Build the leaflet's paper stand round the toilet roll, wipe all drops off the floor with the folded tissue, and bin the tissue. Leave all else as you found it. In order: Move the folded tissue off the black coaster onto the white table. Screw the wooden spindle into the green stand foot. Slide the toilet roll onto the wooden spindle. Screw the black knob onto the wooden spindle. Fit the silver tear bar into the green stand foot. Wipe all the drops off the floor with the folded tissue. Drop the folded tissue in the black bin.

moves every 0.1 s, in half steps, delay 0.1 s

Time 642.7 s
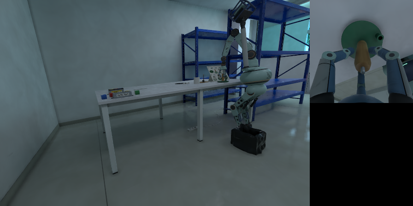C513 R755525755500600500582500443041t500472646i526514647m475514646e785382740

Ri500501500
Rt500504500i495498500m504499500
R501500499500502500500m504498500
R501500499500504500500t500504500
R500500500500508500500t500504500i500501500m504498500
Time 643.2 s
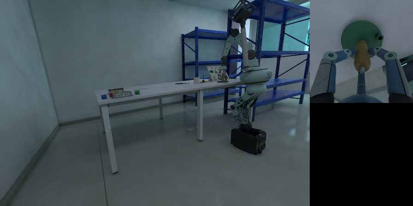C513 R755525755500600500581500442035t500475646i523513647m478513646e785382740

R500500500500514500500t500504500m504498500
R501500499499520501500t500499500i498500499m500499500
R501500499499530501500t500505498i490494496m506495497
R501500501500550500500t500510496i485491494m512493494
R500500500501572499500t500512495
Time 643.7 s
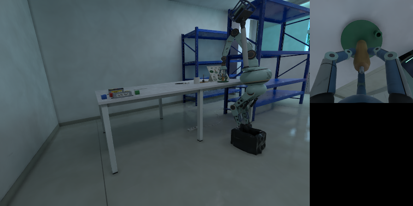C513 R755525755499600500563500422031t500477646i521512646m480511646e785382741

R500500500500590500500i487492494m512493494
R500500500500604500500i485491493m513493494
R501500499499610499500t500513494i483491492m514492493
R501500499499612499500t500514494i482490491m516491492
R501500499500612500500t500515493m516491491
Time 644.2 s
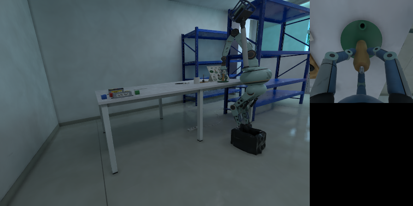C513 R755525755500600500474500403030t500477646i521511646m481511646e785382741

R501500499501610499500i482489491
R500498497499610499500
R500498497499612499500
R500500497500612500500
R500500497500612500500
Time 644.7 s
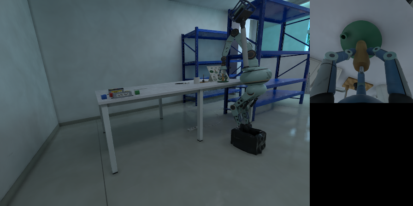C513 R755525755500600500404500473030t500477646i521511646m481510645e785382741

R500498497500610500500
R500498497500612500500
R499500499500610500500
R499500499500612500500
R497498497500612500500
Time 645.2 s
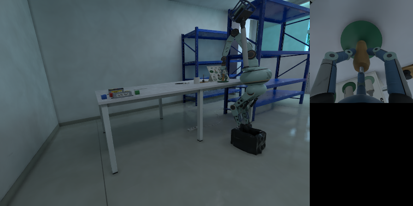C513 R756525755500600500428500569030t500477646i521511646m480511645e785382741

R497498497500612500500
R499498499500612500500
R497498500500610500500
R497498500500610500500i484488491
R497498500500612500500
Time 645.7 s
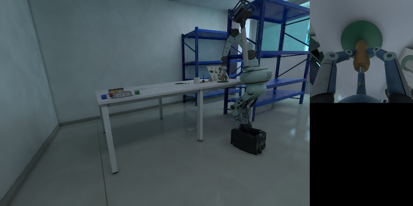C513 R756525755500600500523500597030t500477646i521512646m480511646e785382741

R497498500500610500500
R497498500500610500500
R497498500500612500500
R497498500500610500500
R497500500500608500500
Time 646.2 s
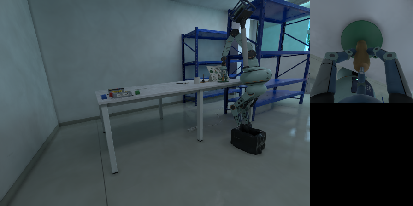C513 R755526755500600500595500530030t500477646i521511646m481511645e785382741

R499500501500596500500
R499498501500560500500
R499498501500522500500
hold
hold
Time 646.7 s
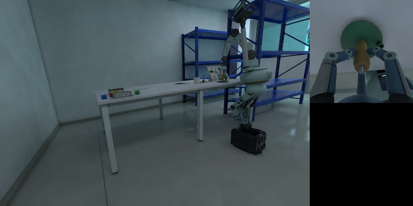C513 R755526755500600500599500484030t500477646i521511646m481511645e785382741

R500498500500496500500t500511495i487491494m512492494
R499498501500494500500t500504498i495497498m504497498
R499498501500490500500t500499500i501500500m499501500
R499500501500486500500t500497500i503501500m498502500
R500500500500480500500t500497500m498502500
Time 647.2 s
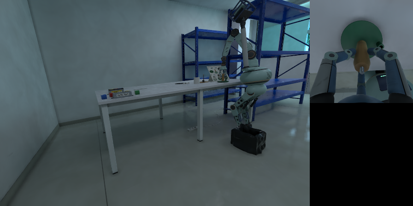C513 R755525755500600500600500490035t500476646i523513646m478512646e785382741

R500500500500470500500
R500500500500450500500
R500500500500428500500t500499500i501501500
R500500500500408500500
R500500500500396500500
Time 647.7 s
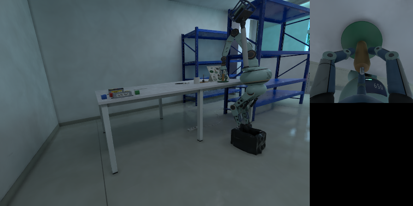C513 R755525755500600500590500544039t500473646i525513646m477514646e785382741

R500500500499390499500
R500500500497390500500
R500500500499390501500
R501500501499390501500
R501500499500388500500
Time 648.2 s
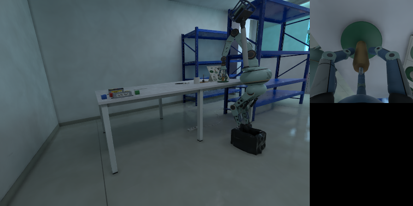C513 R755525755500600500509500600039t500473646i525514646m477514646e785382741

R500500500500388500500
R500500500500390500500t500499500m499500500
R500500500499390501500
R500500500499390501500t500498500
R500500500500390500500t500499501m499501501
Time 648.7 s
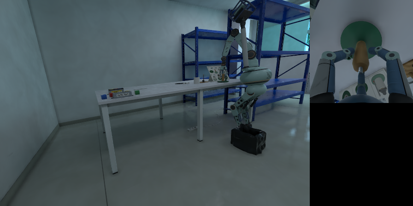C513 R755525755500600500419500558040t500472646i525514646m476514646e785382741

R500500500500388500500
R500500500500390500500i500501500
R500500500500390500500
R500500500500388500500
R500500500500390500500
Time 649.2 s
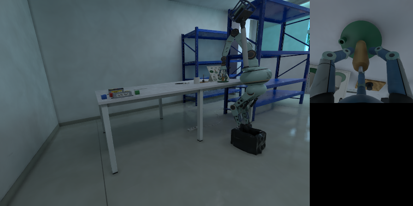C513 R755525755500600500409500459042t500471647i525515646m475515647e785382741

R500500500499390501500
R500500500499390501500
R500500500500388500500
R500500500500388500500
R500500500500388500500
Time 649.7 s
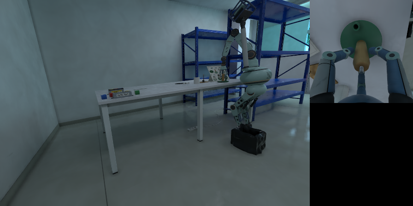C513 R755525755500600500488500401042t500471647i525515646m475515647e785382741

R500500500500388500500
R500500500500390500500
R500500500499392501500
R500500500499404501500
R500500500500440500500
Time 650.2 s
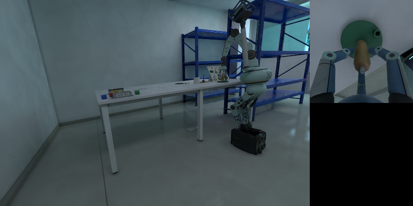C513 R755525755500600500577500436042t500471647i525515646m475515647e785382741

hold
hold
hold
R501500501500502500500t500506500i496498500m505497500
R500500500500504500500
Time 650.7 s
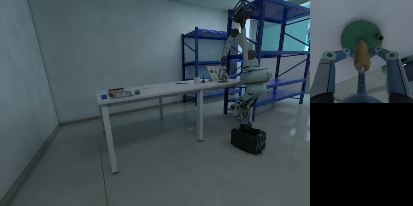C513 R755525755500600500583500444040t500473647i524514646m476514647e784382741

R500500500500508500500t500506500i496498501m505497500
R500500500500514500500i501500500m505497500
R500500500500520500500t500504498i496498498m504497498
R500500500501530501500t500509496i489494495m510493495
R500500500501550501500t500512494i485491493m514490492
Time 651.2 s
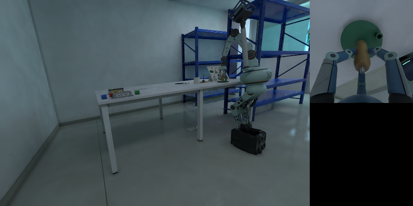C513 R755526755500600500572500431032t500477647i522513646m481513647e785382741

R500500500500572500500t500511495i486492494m513491493
R500500500500590500500
R500498500500604500500t500512495i485493494m513490493
R500498500500610500500t500513494i484492492m515489492
R500498500500612500500t500515494i482491492m516488491
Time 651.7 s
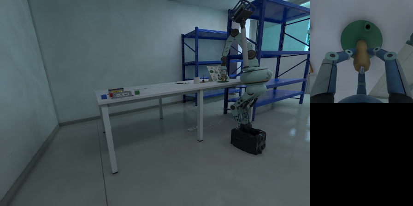C513 R755526755500600500496500400030t500477646i521512646m481512646e785382741

R500498500500610500500t500516493i481490491m517488490
R500498500499610499500
R499498499499614499500
R499498499500612500500
R499498499500610500500
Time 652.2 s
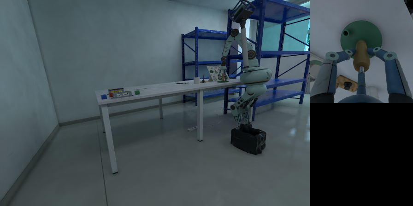C513 R755526755500600500412500452030t500477646i521512646m481511646e785382741

R499498499500612500500
R499498499500612500500
R499498499500612500500
R499498499500610500500
R499498499500610500500
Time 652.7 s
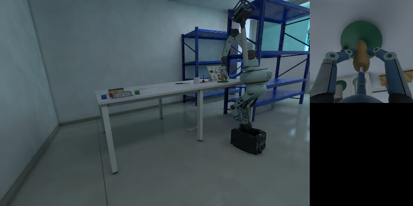C513 R756526755500600500415500552030t500477646i520512646m480511646e785382741

R497498500500610500500
R497498500500612500500
R497498500500612500500
R497498500500610500500i484490491
R497498500500612500500
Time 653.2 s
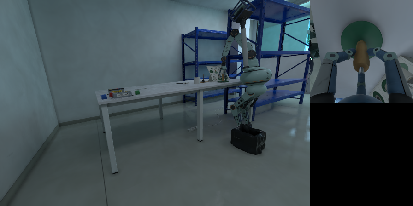C513 R756526755500600500501500600030t500477646i520512646m480511646e785382741

R497498500500612500500
R497498500501612499500
R497498500501612499500
R497498500500612500500
R499498501500610500500
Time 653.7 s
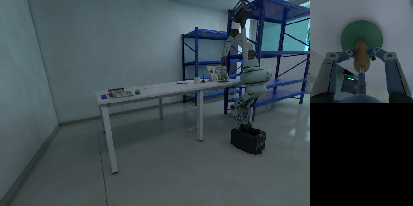C513 R755526755500600500587500550030t500478646i520512646m480512646e784382741

R499498501500608500500
R499498501501598499500
R499498501501562499500i483489491m518488490
hold
R500498500500504500500
